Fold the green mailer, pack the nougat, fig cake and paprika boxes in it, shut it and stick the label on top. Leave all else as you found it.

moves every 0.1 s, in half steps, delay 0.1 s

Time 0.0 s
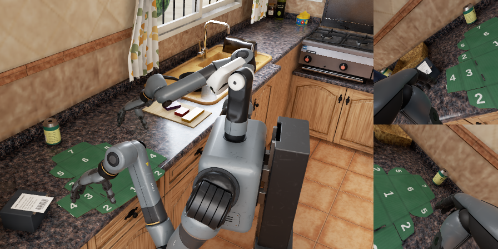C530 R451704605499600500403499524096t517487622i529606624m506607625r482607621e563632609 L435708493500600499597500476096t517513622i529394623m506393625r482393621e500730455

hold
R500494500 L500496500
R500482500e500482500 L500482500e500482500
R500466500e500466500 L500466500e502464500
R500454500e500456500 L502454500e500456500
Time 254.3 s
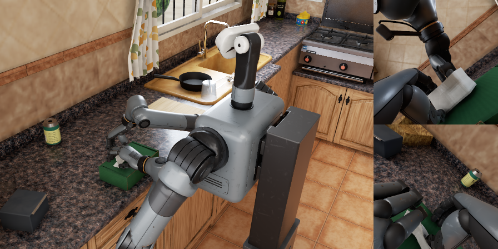C530 R442717571514598489404516524026t517526624i526569625m506568625r486568621e542692592 L443716554438569536561572466027t517473623i526429624m506429624r485429621e473703440

R495496505 Lt498517501
R489486508i500501500 Lt498518501
R482478514i500498500
R483468518i500497500m500498499 Lt498518501
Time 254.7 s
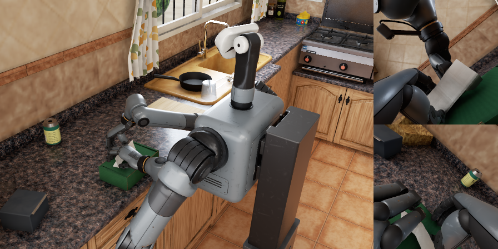C530 R440714572515598489404517524029t517526624i526571625m506572627r486568621e540691593 L443716554438569536561572466028t517474623i526429624m506429624r485429621e473703440

R492460522m500496498 Lt498519501
R502454528
R512450530500498500500 Lt497519501
R532460538503490504500 Lt497520501
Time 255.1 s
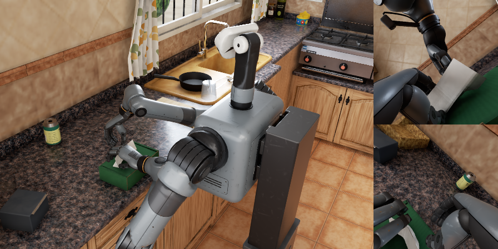C530 R440706576515598489404517524026t517526624i525568625m506569625r486568621e539687595 L443716554438569536561572466029t518475623i526429624m506429624r485429621e473703440

R562482547507478507500
R584500554510470510500 Lt497521501
R591506557509466513500 Lt498506501i500501500r500505500
R572508543508472509500 Lt500498500i500503500m500502500
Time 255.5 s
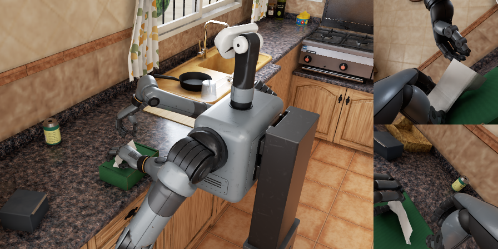C530 R455702587509600497401509508026t517525624i525568625m506568625r486568621e559688602 L443716554438569536561572466029t517475623i526429624m506429624r485429621e473703440

R533504520 Lt500497500
Lt501498500i500503500r500503500
Lt500508501i500498500m500499500r500496500
Lt499512502
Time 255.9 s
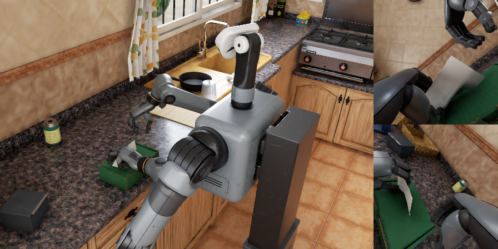C530 R462702591507600500400507499026t517525624i525568625m506568625r486568621e564688603 L443717554438570536561572466019t518468622i525432624m506431624r486434621e473703440

Lt498514502
Lt498515503r500498500
R500502502 Lt498517503
R498502502 Lt498518503
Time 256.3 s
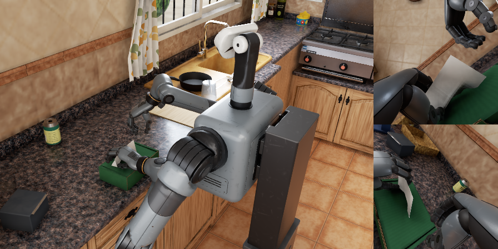C530 R462702591507600500400507499026t517525624i525568625m506568625r486568621e564688603 L442717555437569536560572466023t518470622i526430624m506429624r485430621e473703440

Lt498519502
Lt497520502
Lt497521502
L502510500t497522502
L502504498t497523501
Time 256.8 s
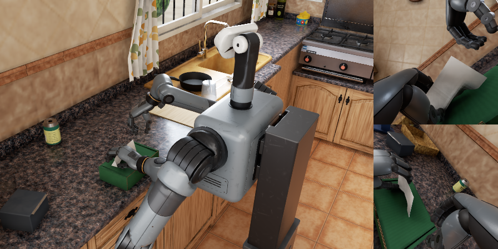C530 R462702591507600500400507499026t517525624i525568625m506568625r486568621e564688603 L442717555437569536560572466025t518471623i526430624m506429624r485429621e473703440

L505496497t497524501
L513496491t497523501
L518496490
L522498487
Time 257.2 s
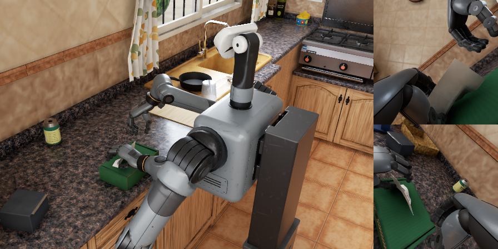C530 R462703591507600500400507499026t517525624i525568625m506568625r486568621e564688603 L444714554438569536561572466035t516482624i526430624m506429624r485429621e474703439

L522498487t499512500
L515502491t499508499
Lt500505499
Lt500502500
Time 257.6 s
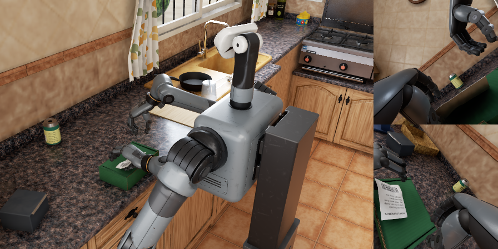C530 R462702591507600500400507499026t517525624i525568625m506568625r486568621e564688603 L447713552438570536561572466041t515487624i526430624m506429624r485429621e475703438

Lt500501500
Lt501498500
Lt501497500
Lt501495500
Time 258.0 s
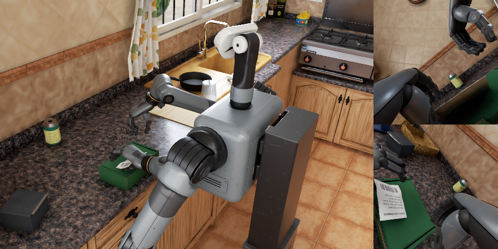C530 R462702591507600500400507499026t517525624i525568625m506568625r486568621e564688603 L447714552438570535561572466040t516486624i526430624m506429624r485429621e475703438

Lt501495500
Lt501494500
Lt501495500
Lt500495500
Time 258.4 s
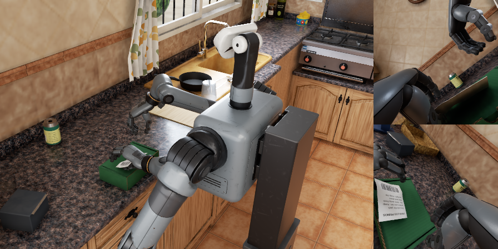C530 R462702591507600500400507499026t517525624i525568625m506568625r486568621e564688603 L447714552438570535561572466033t517479624i526430624m506429624r485429621e475703438

hold
hold
Lt500498499
hold
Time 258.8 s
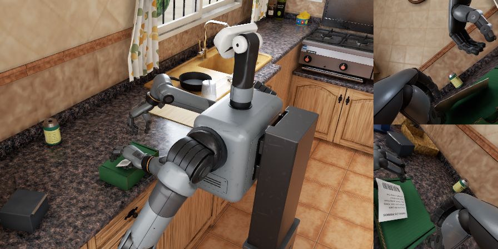C530 R462703591507600500400507499026t517525624i525568625m506568625r486568621e564688603 L447714552438570535561572466030t517476624i526430624m506429624r485429621e475703438

L500496502
L499492504t500501500
L495490507500498500500
L492494512500492500500e496504523
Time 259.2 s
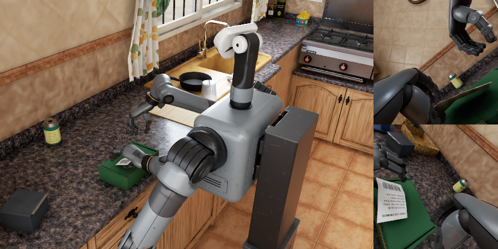C530 R462703591507600500400507499026t517525624i525568625m506568625r486568621e564688603 L447713553437570535561572466029t517476623i526430624m506429624r485429621e475704439

L489498516500490500500t500502500
L490500520500488500500
L487502519500488500500
L489502518500488500500
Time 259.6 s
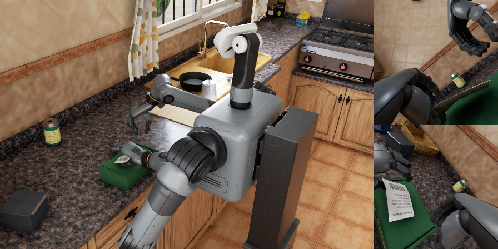C530 R462703591507600500400507499026t517525624i525568625m506568625r486568621e564688603 L444712556435570530563572471031t517477623i526430624m506429624r485429621e476705447

L491502516500490500500
Lt500500501
L500498502500498500500
hold
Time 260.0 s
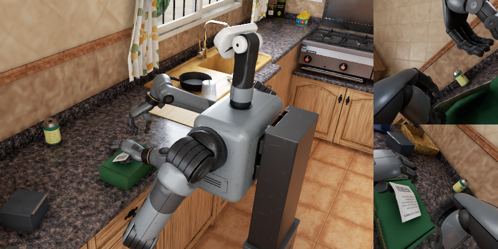C530 R462703591507600500400507499026t517525624i525568625m506568625r486568621e564688603 L443713558433570527565572474031t517478624i526430624m506429624r485429621e477706451

L500500498
hold
hold
L498500500
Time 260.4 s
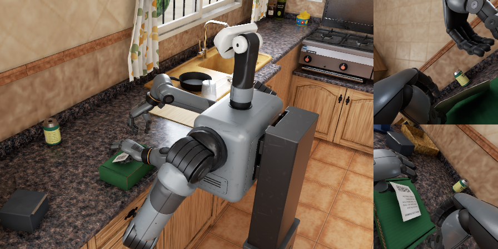C530 R462703591507600500400507499026t517525624i525568625m506568625r486568621e564688603 L443713558433570526565572475031t517478624i526430624m506429624r485429621e477706451

Lt500500499
hold
hold
hold
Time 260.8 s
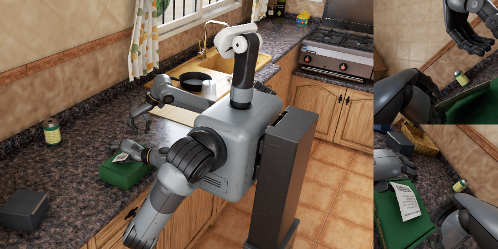C530 R462703591507600500400507499026t517525624i525568625m506568625r486568621e564688603 L443713558433570526565572475031t517477623i526430624m506429624r485429621e477706451

R495508475495512497500 L504504499500500508500t500499500
R490514449492524491500 L506506499501502516500
R485516438492530489500 L505506497504502518500
R484518440492530489500 L504506497504500518500
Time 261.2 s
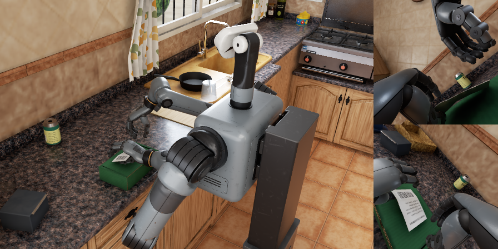C530 R460705583511599494402512513026t517525624i525568625m506568625r486568621e559691600 L443713558427563528558578475030t517477623i526430624m506429624r485429621e476706450

R487526445495526493500 L506506499502500518500
R489534455497518495500 L506506501502502518500
R492538469497510496500 L506506499504502518500t500501500
R494538481 L506506499504500518500
